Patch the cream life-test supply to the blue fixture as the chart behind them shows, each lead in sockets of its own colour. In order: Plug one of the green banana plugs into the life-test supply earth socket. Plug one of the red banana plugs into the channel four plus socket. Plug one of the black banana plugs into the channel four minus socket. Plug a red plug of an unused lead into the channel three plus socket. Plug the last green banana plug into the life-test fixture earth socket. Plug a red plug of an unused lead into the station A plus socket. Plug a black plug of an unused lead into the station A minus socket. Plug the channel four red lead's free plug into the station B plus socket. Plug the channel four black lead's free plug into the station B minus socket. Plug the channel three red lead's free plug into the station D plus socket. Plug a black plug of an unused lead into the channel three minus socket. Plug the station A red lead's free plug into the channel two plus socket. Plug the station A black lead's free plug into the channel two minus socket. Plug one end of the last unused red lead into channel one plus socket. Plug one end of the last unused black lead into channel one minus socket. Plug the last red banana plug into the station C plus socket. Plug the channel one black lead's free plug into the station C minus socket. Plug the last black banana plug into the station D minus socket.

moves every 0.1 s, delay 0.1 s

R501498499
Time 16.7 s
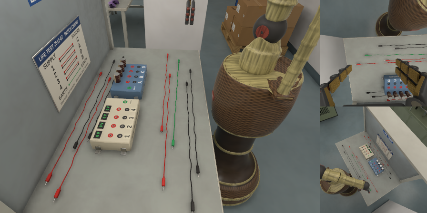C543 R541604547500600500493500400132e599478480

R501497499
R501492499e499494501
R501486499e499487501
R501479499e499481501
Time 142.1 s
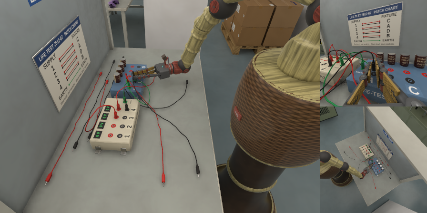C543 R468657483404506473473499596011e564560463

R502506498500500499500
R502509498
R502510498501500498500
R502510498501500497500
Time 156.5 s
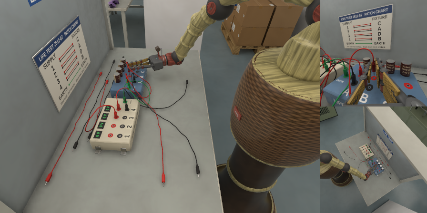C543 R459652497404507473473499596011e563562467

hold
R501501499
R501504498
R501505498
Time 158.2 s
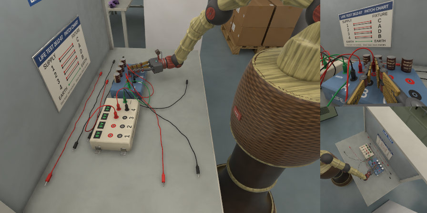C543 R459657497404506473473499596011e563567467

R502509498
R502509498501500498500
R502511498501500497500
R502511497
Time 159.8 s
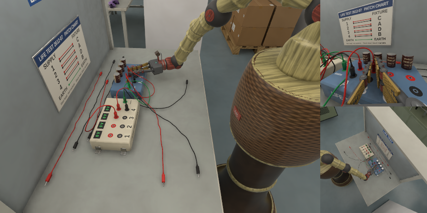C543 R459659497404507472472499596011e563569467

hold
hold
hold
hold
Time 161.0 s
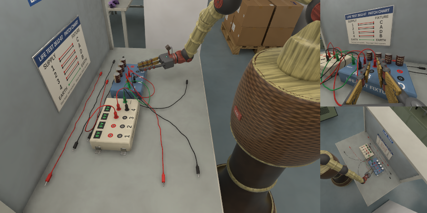C543 R476653501406514469468494595022e571558471

R524481500513490488500
R525484501514490488500
R526488501514489488500
R527491501513489488500
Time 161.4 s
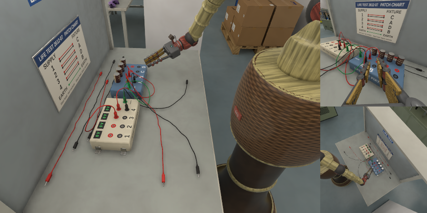C543 R487646502415536462454483587022e575538473

R527494501513490488500
R527497501513490488500
R527498502513490488500
R527499502514490488500e502480493
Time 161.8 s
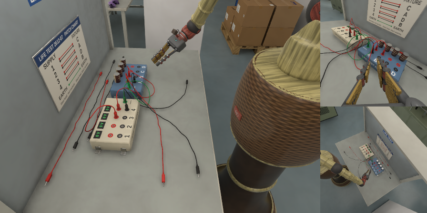C543 R498645502428557460440477576022e577525472

R526500502514490488500
R526501501513489487500
R526502501513490487500
R526503502514490488500
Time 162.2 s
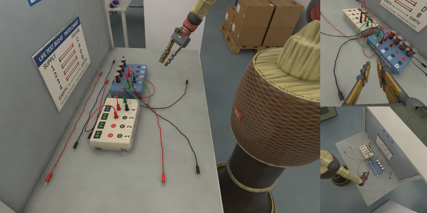C543 R509646503445575464426475562022e579515468

R526503502514490488500
R526504502513490488500
R526504502513490488500
R526506502514490487500
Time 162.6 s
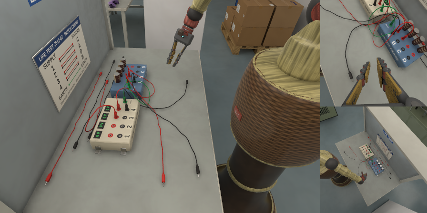C543 R519648504462589473415478547022e579507464

R526507502514490487500
R526508501514490488500
R527510501513491488500
R527512501513491488500
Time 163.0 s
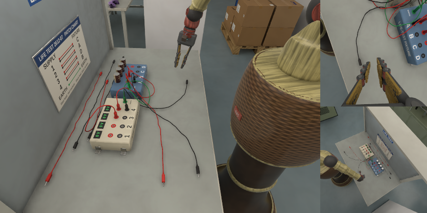C543 R530652505481597487406486531022e577502460

R524514500513491489500
R520515499512492490500
R516516499510493492500
R512516498507495494500
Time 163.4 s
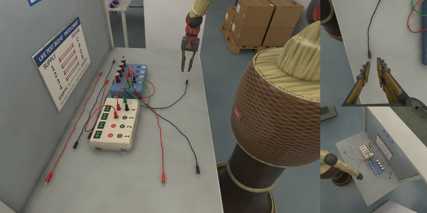C543 R539658506495600501402495520022e575501457

R507515497505497496500
R504514497503498497500
R503509497
hold
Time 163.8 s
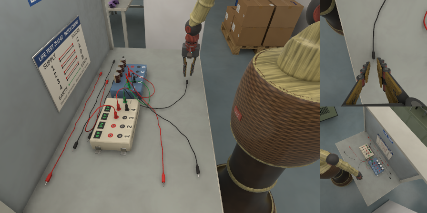C543 R542666505502600508401500514022e572505456

R501499499
hold
hold
hold
hold
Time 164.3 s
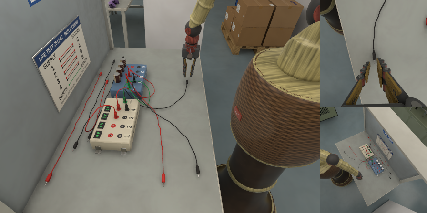C543 R542666505502600509401501514022e572506456

R498505490
R496513482
R497519481
R499520489500500501500
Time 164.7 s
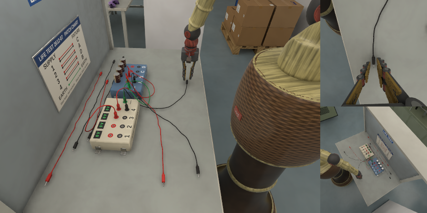C543 R541670500502600509401501514022e570508455

R500517495
R501512498
R501505499
hold
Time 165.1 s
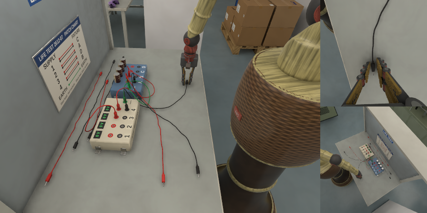C543 R541677499501600508401500514022e569514456

hold
hold
hold
R502501499501500499478
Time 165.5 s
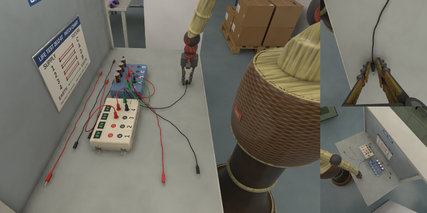C543 R540677499500600508401499514022e569514456

hold
hold
hold
hold
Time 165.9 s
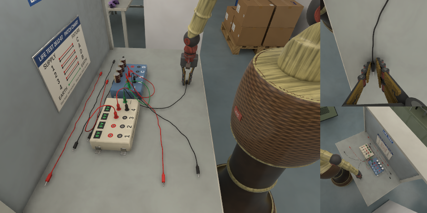C543 R540677499501600509401499514018e568514456

hold
hold
R503501498
hold
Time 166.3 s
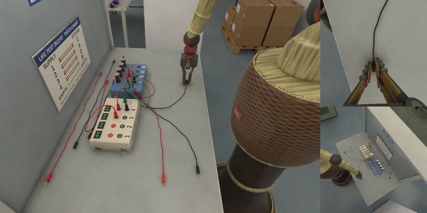C543 R540677499501600509401499514012e568514456

hold
hold
hold
R502491498
R501481498499500500500
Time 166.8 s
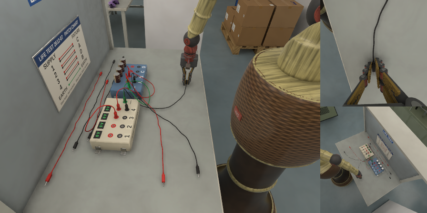C543 R540677499501600509401500514011e568514456

R496471499496503503500
R493469498492505506500
R488468499489507509500
R485470499488509511500
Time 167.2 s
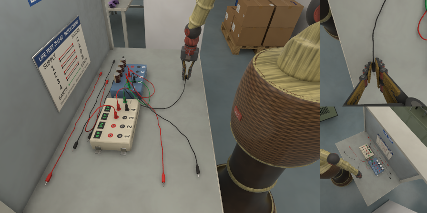C543 R538666498496600502402495519011e571506456

R481472498487510512500
R480475498486509512500
R478477498486509513500
R478479499487509513500
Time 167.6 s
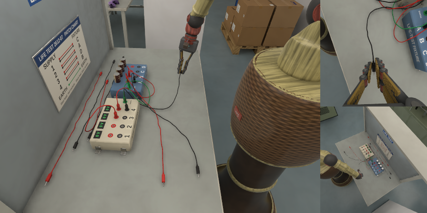C543 R530655497479597485407485533011e576501458

R478481498487509513500
R478482498487510512500
R477484498486510512500
R477485498486509513500
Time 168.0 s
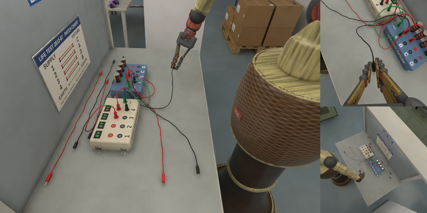C543 R521648497461588472416478549011e579503461

R477486498487509513500
R477487498487510512500
R477488499487510512500
R477489498487510513500
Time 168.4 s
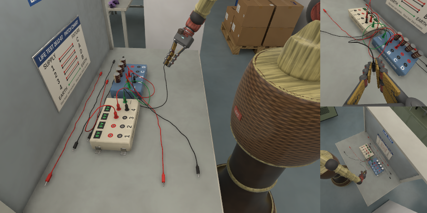C543 R511644496443574463427476564011e580508465

R476489499487510513500
R475490499487510513500
R474491499487509512500
R474493498487509512500
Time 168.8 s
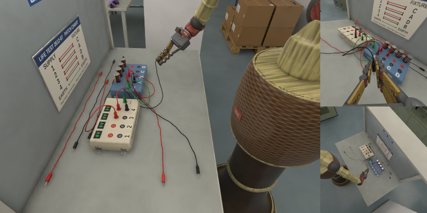C543 R500640496427555460441478577011e579516469

R474493499487510512500
R473495499487510513500
R472497499487510513500
R471500499487510512500
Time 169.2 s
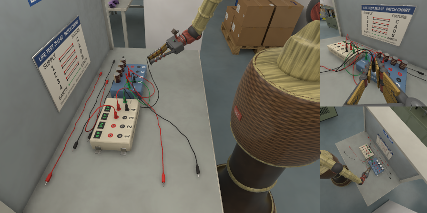C543 R488638496415534461454485587011e576526471

R472504500487510512500
R473508500488510511500
R477513500490509510500
R480516501492507508500
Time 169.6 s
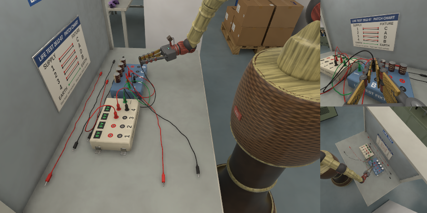C543 R478641496407516467466494594011e571540471

R485519500495504505500
R489519500498502502500
R493516500
R496511499
